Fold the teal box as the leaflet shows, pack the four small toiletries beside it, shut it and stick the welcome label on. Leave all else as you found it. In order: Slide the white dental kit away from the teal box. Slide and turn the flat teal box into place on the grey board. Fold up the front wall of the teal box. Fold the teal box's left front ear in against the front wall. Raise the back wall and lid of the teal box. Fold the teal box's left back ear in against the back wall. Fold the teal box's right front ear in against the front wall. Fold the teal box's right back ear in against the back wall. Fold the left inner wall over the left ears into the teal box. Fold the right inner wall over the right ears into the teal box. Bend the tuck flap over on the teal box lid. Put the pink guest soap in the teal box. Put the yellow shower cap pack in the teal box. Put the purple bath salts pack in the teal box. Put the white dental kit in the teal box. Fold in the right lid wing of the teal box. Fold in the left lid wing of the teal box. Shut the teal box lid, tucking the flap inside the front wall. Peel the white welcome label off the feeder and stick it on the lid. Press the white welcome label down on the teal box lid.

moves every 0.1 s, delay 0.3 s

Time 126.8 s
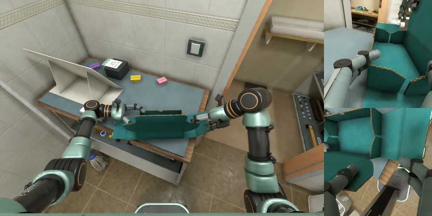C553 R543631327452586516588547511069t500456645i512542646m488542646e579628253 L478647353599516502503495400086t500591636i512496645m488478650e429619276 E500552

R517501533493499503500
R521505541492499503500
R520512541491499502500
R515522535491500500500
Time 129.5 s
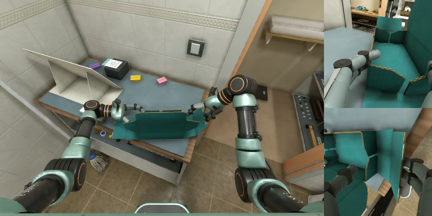C553 R541636343448585506585552506070t500456645i512543646m488542646e573623270 L478647353599517502503495400087t500591636i512496645m488478650e429619276 E500552

R467493502496500510500
R469500503495500507500
R472507503494499504500
R476513502496500503500
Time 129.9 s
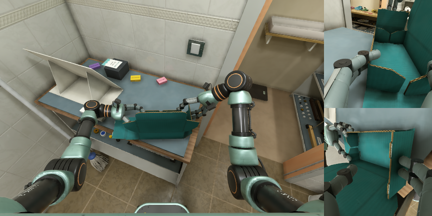C553 R528628342436576504576564507070t500456646i512543646m488543646e566623272 L478647353599517502503495400086t500591636i512496645m488478650e429619276 E500552

R483516501498500502500
R490512501
hold
Rm500500501
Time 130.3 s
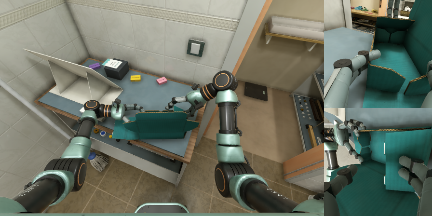C553 R517629343430571499571570502070t500456645i512543646m488544646e558622272 L478647353599517502503495400086t500591636i512496645m488478650e429619275 E500552

hold
R502501502t500504500i500496501m500495501
R516497502t500512500i500488500m500488500
R533492502t500512500i500488500m500488500
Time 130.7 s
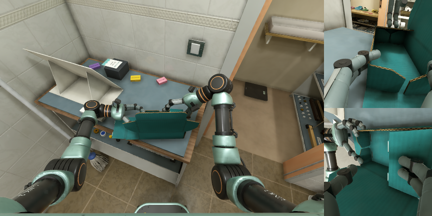C553 R514632343429571498571571502069t500456645i512542646m488542646e555623272 L478647353599517503503495400086t500590636i512496645m488478650e429619276 E500552

R542490503t500512500i500488500m500488500
R543491503t500508500m500493500
R542494502499500499500t500508498i500494499m500493499
R541496502t500503500i500497500m500497500
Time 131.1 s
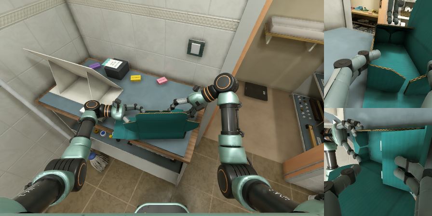C553 R522630343429571498571571502052t500465646i512534647m488533647e563622272 L478647353599516503503495400086t500590636i512496645m488478650e430619275 E500552

R542499502500500499500t500506499i500495499m500495499
R543505503500500500500t500516496i500487497m500488497
R536520502500500502500t500502500i500498500m500498500
R525533502500500505500t500510497i500492498m500491498
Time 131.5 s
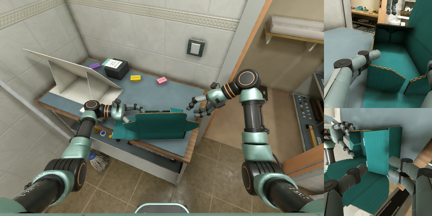C553 R540627343430571498571570501035t500474645i512526646m488525646e581619273 L478647353599516502503495400086t500590636i512496645m488478650e429619275 E500552

R503538501500500506500t500493503i500505502m500505502
R481534501500500506500
R465517500500500505500
R459497501500501504500
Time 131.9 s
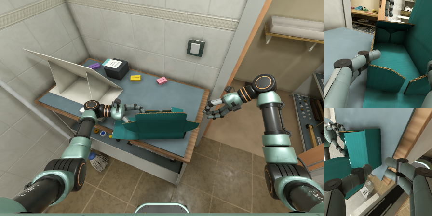C553 R555635344427569498569573502020t500481644i512519645m488519645e594617269 L478647353599517503503495400086t500590636i512496645m488478650e429619275 E500552

R457491501500501500500t500498500
R457493500499500496500
R464500500500499490500
R474507501500500485500t500498500
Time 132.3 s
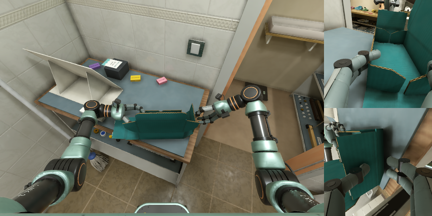C553 R546642343422563498563578502028t500477646i512522647m488522647e586621267 L478647353599517502503495400086t500590636i512496645m488478650e429619275 E500552

R483511501500500482500
R490514501500500482500
R494517501500500482500
R496520501500500482500
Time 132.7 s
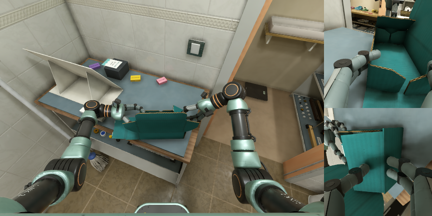C553 R530641343428570498570572502029t500477645i512523647m488523647e569624269 L478647353599517502503495400086t500590636i512496645m488478650e429619275 E500552

R498524501500500486500
R499528501499500490500t500501500i500497499m500497499
R500520501499500494500t500505499i500495499m500495499
R501510501t500507499
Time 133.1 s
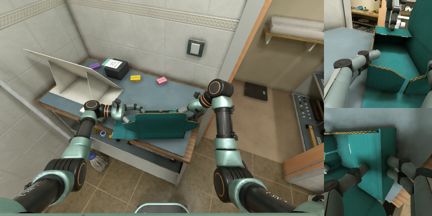C553 R527647343451587500587549502032t500474645i512523647m488523647e555624270 L478647353599517503504495400087t500590636i512496645m488478650e429619276 E500552

Rt500508498i500496499m500496499
Rt500508498i500496499m500495499
Ri500496499
Rt500508498i500495499m500494499
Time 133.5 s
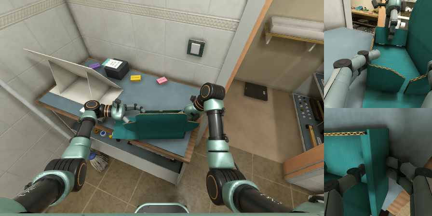C553 R527654343459591499591541502029t500474645i512520646m488520646e551624268 L478647353599517503504495400087t500591636i512496645m488478650e429619276 E500552

R498504501t500508498i500494499
R497505501t500509497i500493498m500493498
Rt500509497i500492498m500492498
R497504501i500492498m500491498
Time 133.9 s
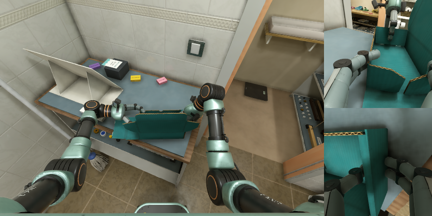C553 R527654343460592499592540502024t500478644i512519645m488518646e551624268 L478647353599517503504495400087t500591636i512496645m488478650e429619275 E500552

R497504501t500507498i500491498m500491498
R498504501t500507498m500491498
R499504501500500500500i500491497m500490497
R499503501t500507497i500491497
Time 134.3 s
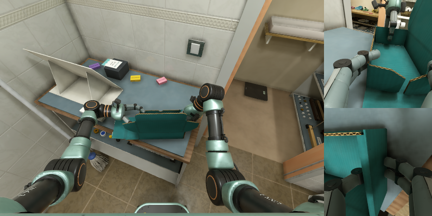C553 R527654343460592499592540502018t500482643i512517645m488517645e550624268 L478647353599517503504495400087t500591636i512496645m488478650e429619276 E500552

R496502501500499502500t500510497i500489497m500489497
R495502501499499505500m500488497
R495502501499500509500t500510496i500488496m500487496
R495502501499500512500t500510496i500486495m500486495
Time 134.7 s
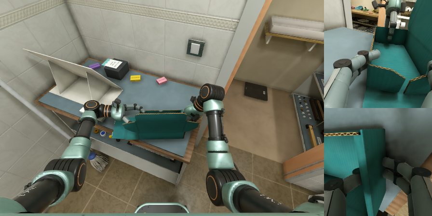C553 R527655343461592500592539502013t500485643i512514644m488514645e551624268 L478647353599517503504495400087t500591636i512496645m488478650e429619275 E500552

R495502501500500509500t500511495m500485495
R494502501500500505500t500512495i500485495
Rt500512494i500485494m500485494
Rt500512494m500484494
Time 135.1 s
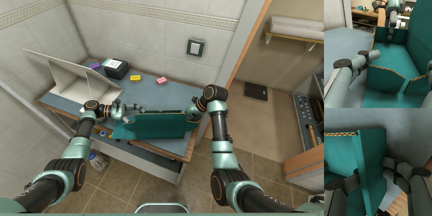C553 R527654343452588499588548501011t500486643i512515645m488515645e555624268 L477647353599517503504495400087t500591636i512496645m488478650e428619275 E500552

Rt500512494i500484493m500483493
Rt500513494i500483493
Rm500482493
R495503501t500514493i500482493
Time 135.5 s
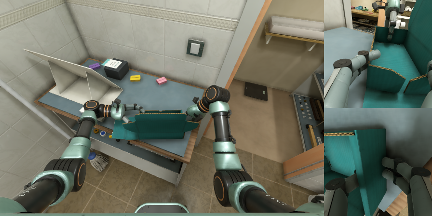C553 R527655343451587499587549501009t500488643i512514645m488514645e556625268 L477647353599517503504495400087t500591636i512496645m488478650e428619275 E500552

R498504501t500515492i500481492m500481492
R499505501500499502500
R500507502500499500500t500517491m500481492
R501508502499500499500t500519490i500482492
R502509502499500498500
Rt500522489i500483492
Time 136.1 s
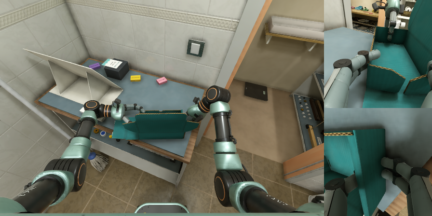C553 R528655343451587499587549502009t500487643i512513644m488513645e557625268 L478647353599517503504495400087t500591636i512496645m488478650e429619276 E500552

hold
hold
R498504501500500495500
R496501501500500490500
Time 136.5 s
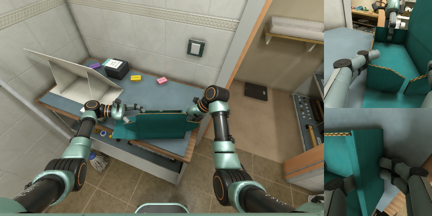C553 R529655343454589499589546502007t500485643i512510644m488510644e557625268 L478647353599516503504495400087t500591636i512495645m488478650e429619276 E500552

R497501501500500492500
R500502502500500496500t500522489i500482492m500482492
R503505502
R504508502499500499500
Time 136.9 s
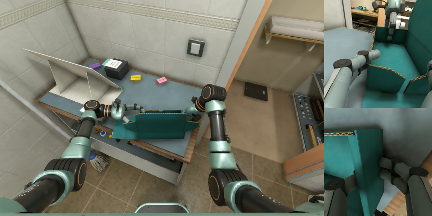C553 R528655343461592499592539502006t500487643i512510644m488510644e552624268 L478647353599517503503495400087t500591636i512496645m488478650e429619276 E500552

R504508501t500523488i500482492m500482492
hold
hold
R500503501499500501500t500513494i500491496m500491496
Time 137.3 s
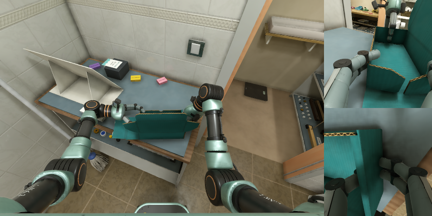C553 R529655343465594500594535502005t500487643i512509644m488509644e550624269 L478647353599517503504495400087t500591636i512495645m488478650e429619276 E500552

R497499501499500502500t500501500i500500499m500500499
R495499501500500503500t500498500i500501500m500501500
R494499501500500504500t500497500i500502499m500501499
Rt500497499m500500499
Rt500499500i500499499
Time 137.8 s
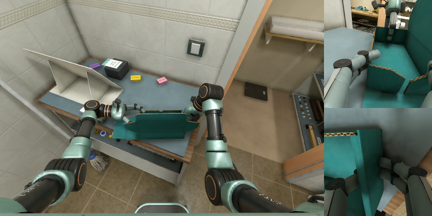C553 R528655343464593499593536502007t500486643i512510644m488510645e550624268 L478647353599516503503495400087t500591636i512496645m488478650e429619275 E500552

Rt500499500i500497499
Rm500496499
Ri500496499
R497502502t500503500i500498500m500497500
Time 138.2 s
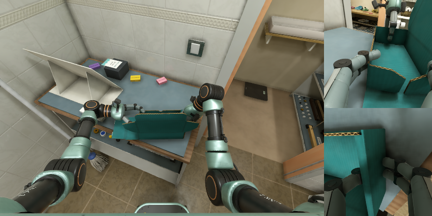C553 R527654343462592499592538502016t500482643i512515645m488515645e550624268 L478647353599517503504495400087t500591636i512496645m488478650e429619275 E500552

R496502502500500502500t500515495i500490497m500489496
R495503501t500525488i500482493m500481492
R495503501500499502500t500523488i500479491m500478490
Rt500518490i500477490m500476490
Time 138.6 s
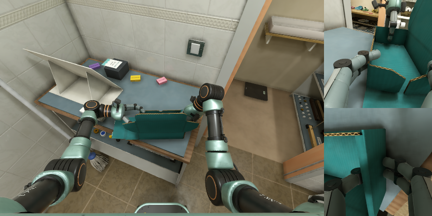C553 R527655343462592499592538502016t500482644i512515645m488515645e550624268 L478647353599517503504495400087t500591636i512496645m488478650e429619275 E500552

R496502501
R497502501m500477490
R497502501500500500500
R497502501t500519490
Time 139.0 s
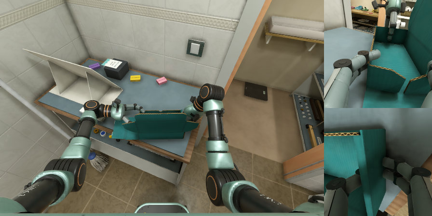C553 R527655343461592499592539502007t500490642i512514644m488514645e550624268 L478647353599517503504495400087t500591636i512496645m488478650e428619275 E500552

R495501501499500503500
R494501501499500506500
R494501501500499511500
R494501501500499513500
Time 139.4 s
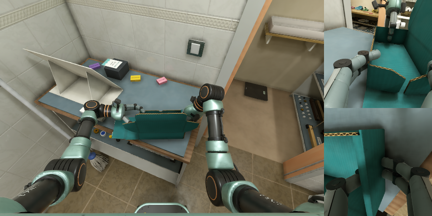C553 R528655343462592500592538502006t500489642i512512644m488513645e550624268 L478647353599517503504495400087t500591636i512496645m488478650e429619275 E500552

R494501501499500510500
hold
R492501501t500522487i500479490
hold
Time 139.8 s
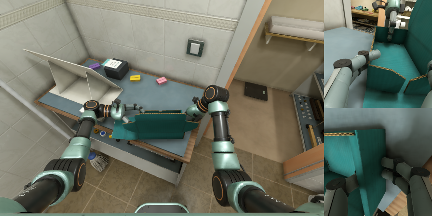C553 R527655343451587499587549502008t500488643i512513644m488513645e555625268 L477647353599517503504495400087t500591636i512496645m488478650e428619275 E500552

hold
R493503501500499497500 L497517498t500495503i500498501m500510498
R494504501500499491500 L497511502503502501500t500499501i500499500m500502500
R495503501500500494500 L497504502504502501500t500501499m500498500
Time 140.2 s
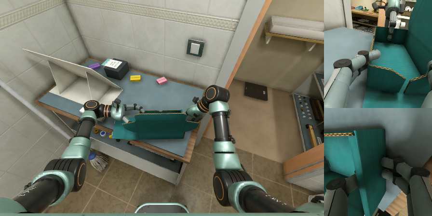C553 R528655343451587499587549501008t500488643i512513644m488513645e556625268 L478647353599517503504495400087t500591636i512496645m488478650e428619275 E500552

R496503501 L497496502504501500500t500502499i500496501m500496500
R497503501t500520489i500480491 L498488502t500502499i500495500m500495499
L499479501502500500500t500501500i500492501m500493499
L497471495497499503500t500497504i500475502m500481497
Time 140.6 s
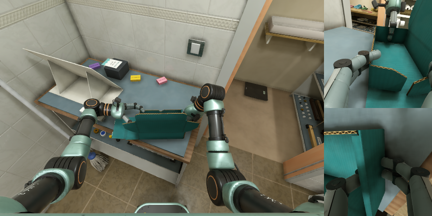C553 R528655343461592499592539502006t500489642i512512644m488512645e551624267 L478646354598518502502496400089t500593634i512496644m488478650e429618276 E500552

L494466490490497505500t500499501i500464503m500469497
L492465487486496507500t500506494i500448501m500460497
L492464487486496507500t500512487i500448498m500462496
L493465488486496507500t500511489i500454491m500466491
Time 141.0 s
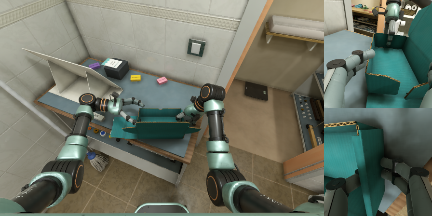C553 R528655342460592499592540502005t500489642i512511644m488511644e552624266 L477639353598520502503495400098t500594635i512487646m488470649e428619273 E500552

L493469489486497506500t500505494i500467487m500474488
L496481492491498504500t500505496m500484491
L499493497t500506495
hold
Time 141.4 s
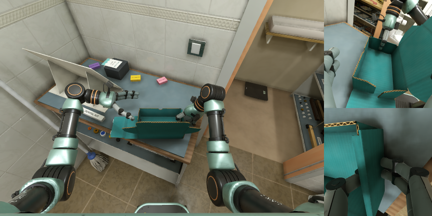C553 R528655342460592499592540502005t500489642i512511644m488511644e552624266 L473622348595533503512473405126t500597631i512423644m488421643e422620268 E500552

Lt500502497
L500500499t500500499
hold
L500499498
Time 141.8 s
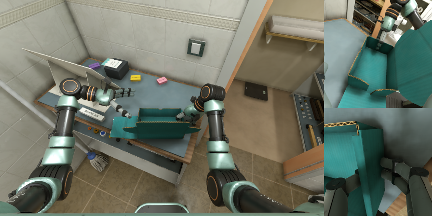C553 R528655342460592499592540502005t500489642i512511644m488511644e552624266 L472619347594535502514468406126t500602626i512410636m488410636e420620268 E500552

L499499497t500499501
L499499497t500497503
Lt500495505
Lt500493506
Lt500493506
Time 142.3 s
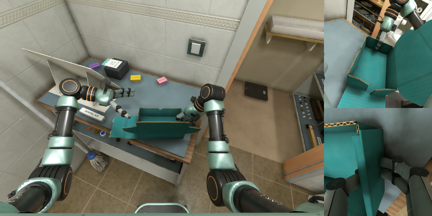C553 R528655342460592499592540502005t500489642i512511644m488511644e552624266 L472619346594535502514468406126t500602626i512409636m488410636e420620268 E500552

L501499500t500496503i500503502m500504503
R499503501500499501500 L503499501496498498500t500490508i500511508m500513508
R498503504500498501500 L505498503491496497500t500487509i500511508m500513509
R497503507500497501500 L506498505488495496500t500487509i500511508m500513508
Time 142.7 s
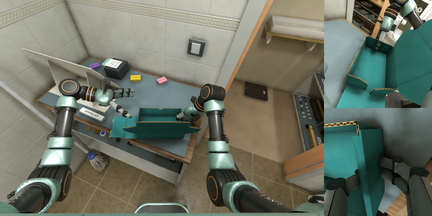C553 R528655342460592499592540502005t500489642i512511644m488511644e552624266 L472619346594535502514468406126t500595632i512409636m488410636e420620268 E500552

R497503507500497500500 L507498506488495496500t500487508i500513506m500512505
R498503507500498500500 L507499505488495496500t500489505i500514504m500514503
R498503507500498501500 L506498504488495497500t500490503i500514502m500512501
R498503507500497501500 L506497504489495497500t500492501i500506501m500504500
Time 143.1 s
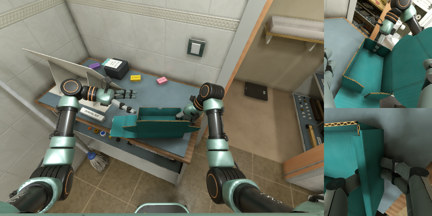C553 R527655344460591498591540504005t500489642i512511644m488511644e552623269 L474618348595531503517457411126t500583641i512419643m488421644e421620269 E500552

R498503508500497501500 L507498505489494497500t500495499i500504499m500503499
R498503508500497500500 L507498505488494496500t500497499i500502499
R498503507500497500500 L507498504488495496500t500497500
R498503507 L506498504488495496500t500496500i500501500
